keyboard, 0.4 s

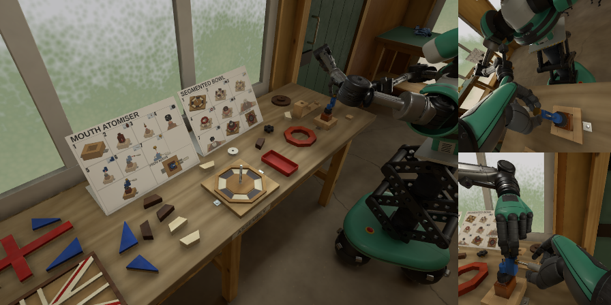R 576 655 1275, -74 63 -23, -58 -41 70, 15, tips 15 26 124, 15 68 126, 6 44 74, -10 40 66, -22 40 60. L 532 625 1236, 0 100 0, -99 0 17, 12, tips 15 -33 124, 24 -60 125, 7 -61 125, -10 -43 56, -22 -41 51. Base. Camera 789, 1 63 78, 100 -1 0

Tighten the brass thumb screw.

R> x1 L> a1 q3 x1 thumb 2 14 4 index 1 -7 2 middle -1 -7 3
